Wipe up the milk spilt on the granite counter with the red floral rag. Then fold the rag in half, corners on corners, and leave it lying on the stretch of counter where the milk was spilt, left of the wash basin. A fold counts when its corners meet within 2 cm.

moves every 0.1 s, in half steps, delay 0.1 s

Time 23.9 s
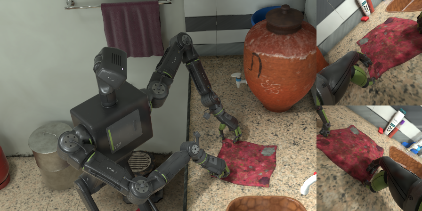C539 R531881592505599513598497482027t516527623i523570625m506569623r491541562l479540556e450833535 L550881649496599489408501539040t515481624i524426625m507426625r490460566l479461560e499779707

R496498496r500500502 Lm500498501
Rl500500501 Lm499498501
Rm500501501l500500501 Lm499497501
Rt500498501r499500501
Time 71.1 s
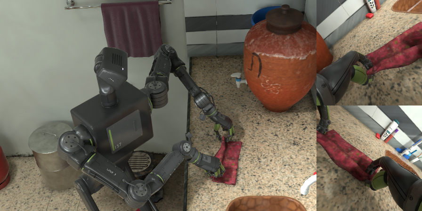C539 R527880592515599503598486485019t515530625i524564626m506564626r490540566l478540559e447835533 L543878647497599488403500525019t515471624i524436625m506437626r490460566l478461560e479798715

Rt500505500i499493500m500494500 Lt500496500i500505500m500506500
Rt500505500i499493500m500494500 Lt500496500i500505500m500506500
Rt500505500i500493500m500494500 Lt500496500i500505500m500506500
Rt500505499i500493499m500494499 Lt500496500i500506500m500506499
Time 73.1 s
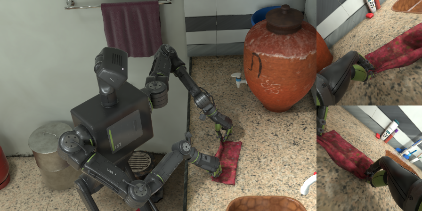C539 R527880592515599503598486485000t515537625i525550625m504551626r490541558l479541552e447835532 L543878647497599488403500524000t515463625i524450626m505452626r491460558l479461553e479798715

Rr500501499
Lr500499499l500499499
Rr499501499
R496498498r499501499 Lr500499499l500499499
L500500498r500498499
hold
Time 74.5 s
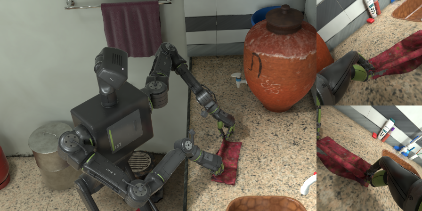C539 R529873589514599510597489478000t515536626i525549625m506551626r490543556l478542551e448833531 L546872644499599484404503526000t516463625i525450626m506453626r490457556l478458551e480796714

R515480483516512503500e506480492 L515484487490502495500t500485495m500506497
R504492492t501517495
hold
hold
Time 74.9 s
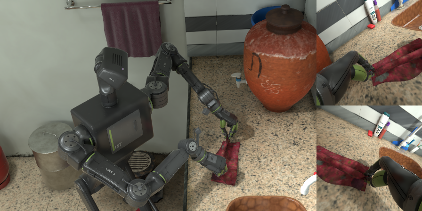C539 R532870587513597518595493470000t515536626i525549625m507551626r490543556l478542551e449829529 L549870642501598478404507527000t516463626i524451625m507453626r490457556l478458551e481796714

hold
hold
Lm498505497
hold
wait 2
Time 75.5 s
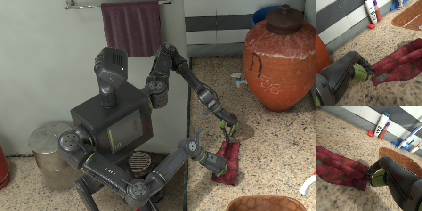C539 R532870587513597518595493470000t515536626i525549625m507551626r490543556l478542551e449829529 L549870642501598478404507527000t516463626i524451625m506453626r490457556l478458551e481796714

R514472495504502498500e512470497 L516472495496500500500
R533448488506502494500e518452493 L537448492490500499500
R545440485509502491500e518452495 L547442491488500497500
R547448483509502489500e516454497 L551448489486500495500
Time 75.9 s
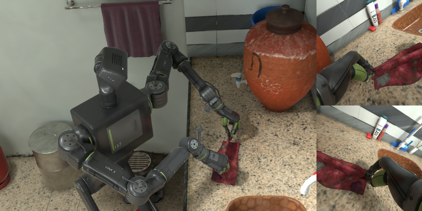C539 R536864586515597520595492469000t515536626i525549625m507551626r490543556l478542551e450824528 L553865641501597475404508527000t516463626i524451625m506453626r490457556l478458551e483792714

R551456481509504487500e512464501 L553456485486498493500
R553470479509504487500e509486511 L555470483486496493500
R553488481507504488500 L553488483488496493500
R547506485503502490500 L549504485492496494500
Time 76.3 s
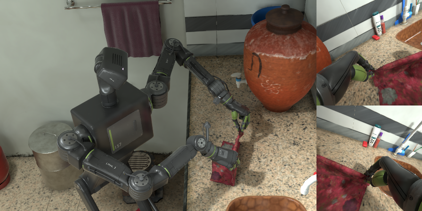C539 R547855582524594526593485466000t515536626i525549625m507551626r490543556l478542551e453817528 L565856638505594465404514525000t516463626i524451625m506453626r490457556l478458551e488790712

R531518490498502494500 L531518490498498494500
R508526497 L508524497502500496500
R480526505496500504500 L480522505506500500500
R457522511495498510500 L459520509510502505500
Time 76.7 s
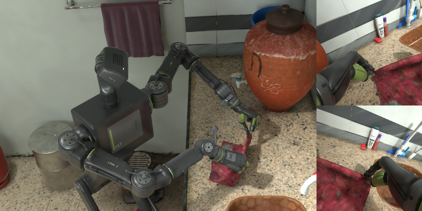C539 R555859580528592526592482465000t515536626i525549625m507551626r490543556l478542551e454819531 L572859636509593463404518523000t516463626i524451625m506453626r490457556l478458551e494795711

R447518517495496512500 L447518513512504507500
R443520516493496514500 L443520514512504507500
R445522517493496514500 L443522516513502509500
R449522517493496514500e498516504 L447522515515502509500
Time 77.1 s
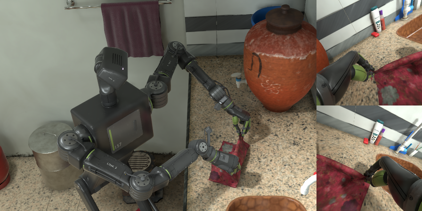C539 R545864583520595523594488467000t515536626i525549625m507551626r490543556l478542551e453820529 L562864639504595470404512526000t516463626i524451625m506453626r490457556l478458551e490793712

R453522515491498515500e497518508 L453522511516504507500
R457518513491498513500e501510510 L457520509514504505500
R461516512491498511500 L459516509514502505500
R467514510491498511500 L465512508514502505500
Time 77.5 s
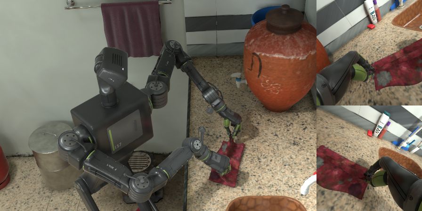C539 R535869586510598517595496469000t515536626i525549625m507551626r490543556l478542551e452823529 L552869642499598481404504529000t516463626i524451625m506453626r490457556l478458551e486792713

R480508507 L480508505
hold
L498498498
hold
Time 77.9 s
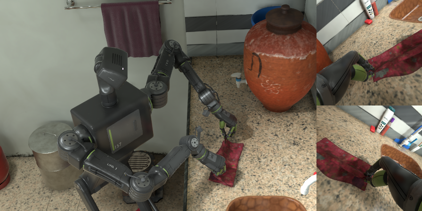C539 R530871588505599513595500470000t515536626i525549625m507551626r490543556l478542551e452822530 L548872643496599487405500530000t516464626i524451625m506453626r490457556l478458551e485791713

hold
hold
R484500501496500498500 L494500504500502500500e492504501
R472502506494500496500 L490502507500504500500e490496501
R463504508492500494500e492520499 L487502509500504500500e492492501
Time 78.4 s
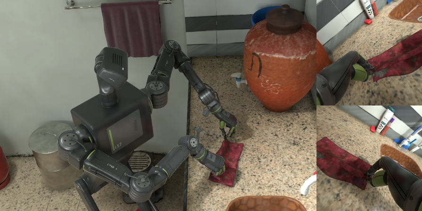C539 R528872588505599512596498470000t515536626i525549625m507551626r490543556l478542551e452823530 L547872644496599487405500531000t516464626i524451625m506453626r490457556l478458551e485792713

R465504508492500494500e488532503 L489502509500504500500
R474508504494500496500e490528505 L492506507
R484512501496500498500 L496510506502502500500
R494516498e496514506 L502514502
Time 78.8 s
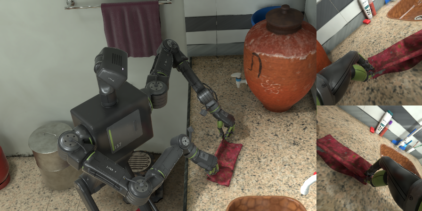C539 R523873590510599507595493471000t515536626i525549625m507551626r490543556l478542551e450828530 L545873645495599486406500533000t516464626i524451625m506453626r490457556l478458551e483791714

R500518494e494520508 L504516500
R504520494e491524509 L506518500
R504518494e493522510 L506516500
Re496514506 L502510502
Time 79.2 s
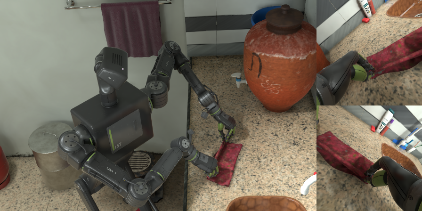C539 R523877590509599507595493471000t515536626i525549625m507551626r490543556l478542551e448831531 L546877645495599487406500534000t516464626i524451625m506453626r490457556l478458551e484793714

R498504494
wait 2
Rt501516495i497494498 Lt500485495i498506498
Rt501509497i499500500m500499498r500499502l500499501 Lt500491497i500499500m500499499r500501502l500501501
R500498496t500497498i500511501m500510499r500499503l501498505 Lt499503498i500489501m501486500r500501503l501502506
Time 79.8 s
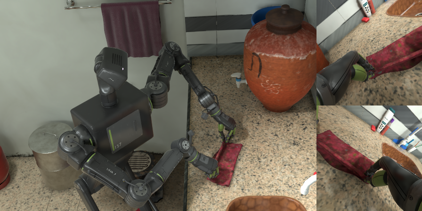C539 R523878590510599507595493471000t515536626i525549625m507551626r490543556l478542551e448833532 L546878645495599487406500534000t516464626i524451625m506453626r490457556l478458551e485794714

Rt500489498i501517500m500516499r500498508l501497506 Lt499512499i500482500m500482500r500502508l501502505
Rt499486500i499517499m499517500r500498507l500499505 L500498500t498514500i500483500m500482500r500501505
Ri499512499m499510500 Li500487499m500488500l500500502
Rt500496500m500504500r500499503l500500502 Lt500504500i500495500m500494500r500500502
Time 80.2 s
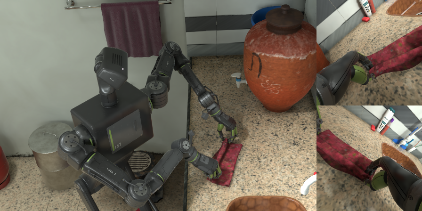C539 R523878589509599506595493471022t515528624i525565626m507566625r490541563l479539556e448833531 L546878645495599487406500533022t515472624i524435626m506436626r490459562l479461556e485794714

Ri500501500 Lm500498500l500500502
Rr500500501l501500502 Lr500500502
Lr500500502l500500502
hold
Lr500501501
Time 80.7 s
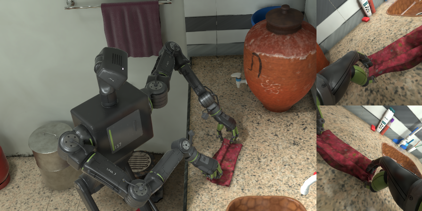C539 R523878589509599507595493471030t515525624i524570625m507570625r490540566l479539559e448833531 L546878645495599487406500533031t515476624i524430626m506430625r490459565l478461559e485794713

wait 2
L500498498
R500498498
R500496498 L500496500
R500490498 L498490500
R498484498 L498484498
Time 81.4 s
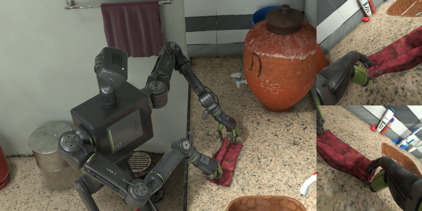C539 R524878589509599507595493471030t515525624i524570625m507570625r490540566l479539559e448833531 L547878645495599487406500533031t515476624i524430626m506430625r490460566l478461559e485794713

R498478498 L500478498
R498472496 L500476498
R501466492 L504472494502498498500
R501462484 L510470493504496496500
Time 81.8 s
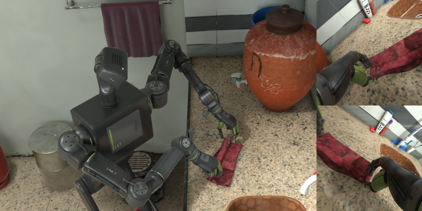C539 R524874589509599507595493471030t515525624i524570625m507570625r490540566l479539559e449831531 L547874645495599487406500534031t515476624i524430626m506430625r490460566l478461559e485791713

R504458476 L519470489506492496500
R504456470500498498500 L523474485506492496500
R502460464508494497500e491466459 L527480482504494496500
R501466456516488493500e476470442 L529488480
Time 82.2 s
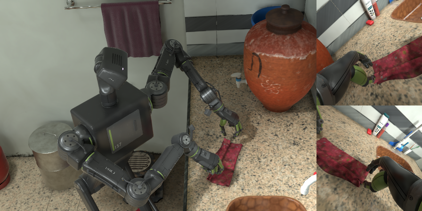C539 R525866585510599507595492471030t515525624i524570625m507570625r490540566l479539559e449827527 L551868643498600491404501529031t515476624i524430626m506430625r490460566l478461559e488791713

R501470450521484489500e464476436 L534494476
R501474452521484489500e462478439 L531496478
R500482470e476484464 L519498487
R499492490504498498500e493494490 L504498496
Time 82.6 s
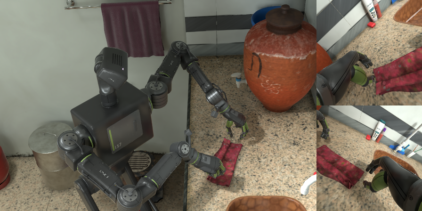C539 R525859576515597521597489480030t515525624i524570625m507570625r490540566l479539559e441821513 L558867638499600491404502528031t515476624i524430626m506430625r490460566l478461559e496793710

Re500498500
L498498502
hold
hold
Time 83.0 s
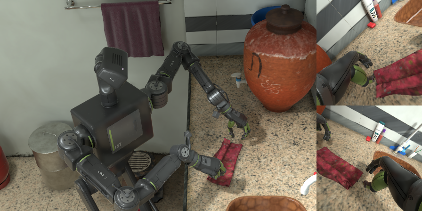C539 R526858575515596523597489481030t515525624i524570625m507570625r490540566l479539559e440820512 L559867638499600491404502528031t515476624i524430626m506430625r490460566l478461559e497793710

L496496498
hold
hold
hold
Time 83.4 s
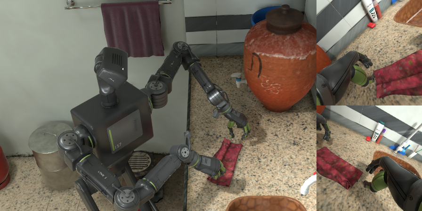C539 R526858574515596523597489481030t515525624i524570625m507570625r490540566l479539559e440820512 L559867638499600491404502528031t515476624i524430626m506430625r490460566l478461559e497793710

L494514498502500500500t500489500i500507500m500511500
L490528493504500500500
L489534489504500498500t500495500i499507500m500506500
L489534489504500498500t500500499i499503499m500501499
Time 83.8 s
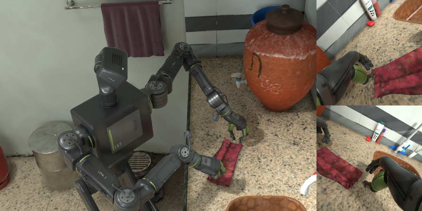C539 R526858574515596523597489481030t515525624i524570625m507570625r490540566l479539559e440820512 L558871637499600493404501528014t515467625i524436626m506440626r490460566l478461559e499794709

L490530493t500495498i499505498m500504498r500500499
L494524496t500498500i500503500m500502500r499500500e512512495
Re504502504 L496518498t501493498i500504499m500504499r500500499e506512496
L496514500t502484495i499508498m499507497r500500497l501500498e504510496
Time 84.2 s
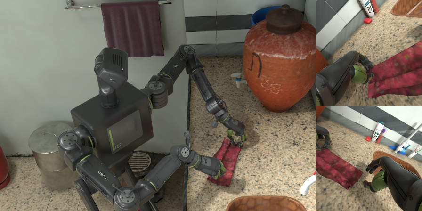C539 R526858574515596523597489480030t515525624i524570625m507570625r490540566l479539559e441820512 L557878636499600495404501528009t515465624i523441625m506442625r490460565l478461559e502796708

L498514500t500502500i500499500m500499500r500500501l501500500
L498516500t500499500i500501500m500501500r500499500l501500500
Lt499509503i501496501m501495502r500500502l500500501
Ll500500501
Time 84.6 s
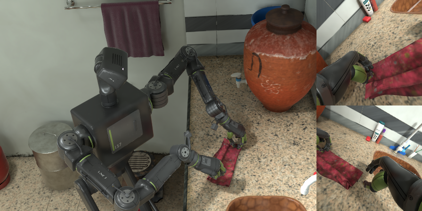C539 R526858574515596523597489481030t515525624i524570625m507570625r490540566l479539559e440820512 L557881636499600495404501528002t516460622i523443624m506444624r490460565l479461559e504798707

hold
Lm500497502
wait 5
L500502502m500497500
L500506502
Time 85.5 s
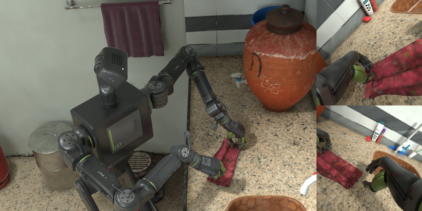C539 R526858574515596523597489481030t515525624i524570625m507570625r490540566l479539559e440820512 L557881636500600495404501528009t515465624i524441625m506442625r490460566l479461560e504798707

Lm500497501
Li500499500
Lt500495499i499501500m500501500r500500499l500500499
Lt501491497i499504499m500503499r500500497l500500497
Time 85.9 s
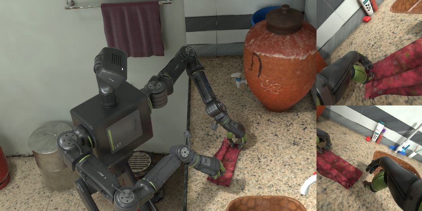C539 R525858574515596523597489481030t515525624i524570625m507570625r490540566l479539559e441820512 L557881636500600494404501528009t515465624i524441625m506441624r490460566l479461560e504798707

R498498500 L500504502t501488496i499505498m500504498l501500497
L503502508t500492497i500504499m500503499r500500497
L505500516t500497499r500500497l501499498
L509500523i500501500l500500498
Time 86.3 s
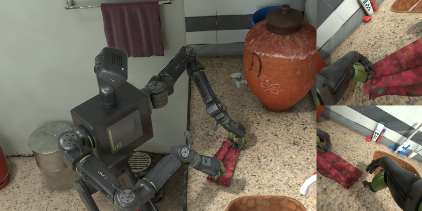C539 R526858574515596523597489481030t515525624i524570625m507570625r490540566l479539559e441820512 L557882636500600495404501528000t516456621i523445624m506445623r490460563l479461557e504798707

L510500527r500500497l500500498
L512502529t500501501i500499500m500499501r500500497l500500498
L512500527t500502502m500498502l500499498
L507500518t500504502i500498501m500497502r500499499
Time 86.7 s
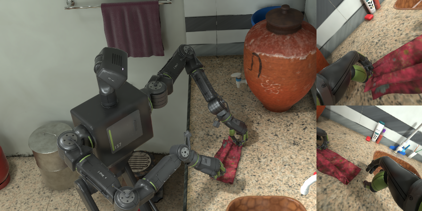C539 R525858574515596523597489481030t515525624i524570625m507570625r490540566l479539559e440820512 L560882642500600494404501528000t516457621i523445624m506446623r490460559l479460554e501796708

Lr499498500
Lt499503501r499499501l500500501
Lt499503501r500500503l500501502
Lt499504501l501501503
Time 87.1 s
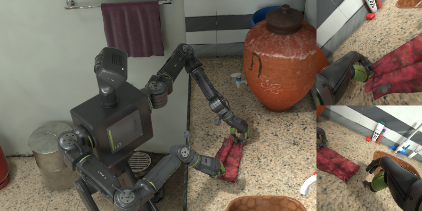C539 R525858574515596523597489481030t515525624i524570625m507570625r490540566l479539559e440820512 L561881644500600494404501528000t516459623i523444624m506445623r490459559l478459553e501795709

L498502504i501499501r500500503
L503502510m500497502r500500502l501500502
L509502521r500500502l500500502
L514502529t499503501r500500502
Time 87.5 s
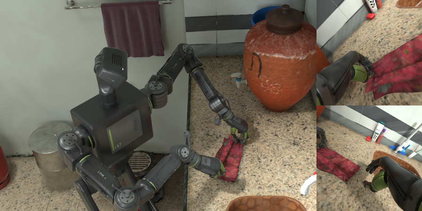C539 R525858574515596523597489481030t515525624i524570625m507570625r490540566l479539559e441820512 L562881644500600494404501528001t516460623i524444625m506445624r490459562l479460556e500795709

L518504533
L520504535l500500501
L520504537
L518504535
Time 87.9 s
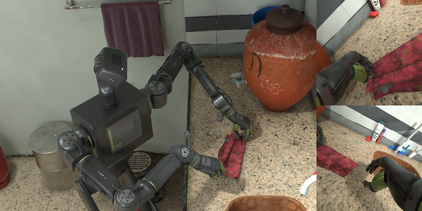C539 R525858574515596523597489481030t515525624i524570625m507570625r490540566l479539559e441820512 L565881650500600494404502528002t517461624i524444625m506445624r490459564l479461558e500792709

L512504527e502496498
L507504516r500500501e500502500
hold
hold
